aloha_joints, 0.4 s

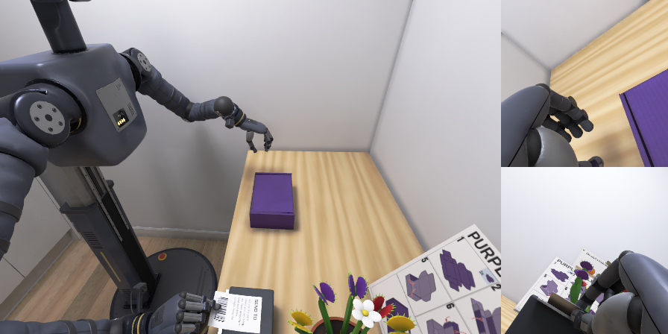R joints 14 68 -89 91 -99 -86 160, 395 -365 88, 91 16 -39, 38 7 92, 0, tips 15 41 123, 16 53 125, 6 44 67, -10 40 59, -21 39 54. L joints 20 39 -34 125 12 -83 50, 504 205 170, 14 1 -99, -99 -8 -14, 30, tips 15 -25 124, 21 -69 126, 4 -70 125, -12 -70 121, -27 -72 109. Torso joints 788. Base. Camera 511 -621 660, -5 82 -57, 100 3 -4
[0.344, 0.686, -0.590, 2.175, 0.206, -1.457, 0.871, 0.31, 0.015, -0.025, 0.124, 0.021, -0.069, 0.126, 0.004, -0.070, 0.125, -0.012, -0.070, 0.121, -0.027, -0.072, 0.109, 0.242, 1.182, -1.550, 1.589, -1.733, -1.494, 2.785, 0.00, 0.015, 0.041, 0.123, 0.016, 0.053, 0.125, 0.006, 0.044, 0.067, -0.010, 0.040, 0.059, -0.021, 0.039, 0.054, 0.788, 0.000, 0.000, 0.000]

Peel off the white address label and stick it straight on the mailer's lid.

[0.344, 0.686, -0.590, 2.174, 0.206, -1.457, 0.871, 0.31, 0.015, -0.024, 0.125, 0.021, -0.069, 0.126, 0.004, -0.070, 0.125, -0.012, -0.069, 0.122, -0.027, -0.072, 0.109, 0.283, 1.387, -1.524, 1.880, -1.634, -1.300, 2.698, 0.00, 0.016, 0.045, 0.122, 0.017, 0.048, 0.123, 0.006, 0.045, 0.065, -0.010, 0.041, 0.058, -0.021, 0.041, 0.052, 0.788, 0.000, 0.000, 0.000]
